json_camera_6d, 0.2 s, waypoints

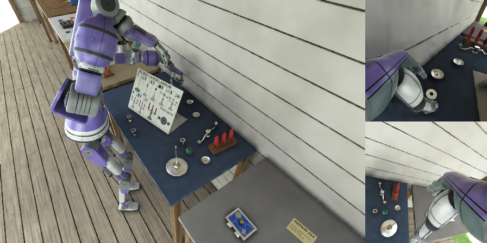R -121 -214 777, 1 72 70, 100 -6 5, 96, tips 15 -12 123, 21 106 124, 4 106 125, -13 107 122. L -42 -279 1633, -6 100 7, -100 -6 8, 36, tips 15 -12 124, 15 -82 126, 6 -44 75, -10 -40 67. Base. Camera 1035, -1 -72 -70
{"right": {"position": [-0.121, -0.214, 0.777], "rotation": [-0.083, -0.693, 0.716, 0.997, -0.064, 0.053], "gripper": 0.096, "thumb": [0.015, -0.012, 0.123], "index": [0.021, 0.106, 0.124], "middle": [0.004, 0.106, 0.125], "ring": [-0.013, 0.107, 0.122]}, "left": {"position": [-0.042, -0.279, 1.633], "rotation": [-0.079, 0.070, -0.994, -0.995, -0.065, 0.075], "gripper": 0.036, "thumb": [0.015, -0.012, 0.124], "index": [0.015, -0.082, 0.126], "middle": [0.006, -0.044, 0.075], "ring": [-0.010, -0.040, 0.067]}, "base": [0.000, 0.000, 0.000]}

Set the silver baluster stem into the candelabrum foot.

{"right": {"position": [-0.122, -0.214, 0.777], "rotation": [-0.083, -0.693, 0.716, 0.997, -0.064, 0.053], "gripper": 0.096, "thumb": [0.015, -0.012, 0.123], "index": [0.021, 0.106, 0.124], "middle": [0.004, 0.106, 0.125], "ring": [-0.013, 0.107, 0.122]}, "left": {"position": [-0.043, -0.259, 1.643], "rotation": [-0.079, 0.071, -0.994, -0.995, -0.065, 0.075], "gripper": 0.036, "thumb": [0.015, -0.012, 0.124], "index": [0.015, -0.082, 0.126], "middle": [0.006, -0.044, 0.075], "ring": [-0.010, -0.041, 0.066]}, "base": [0.000, 0.000, 0.000]}
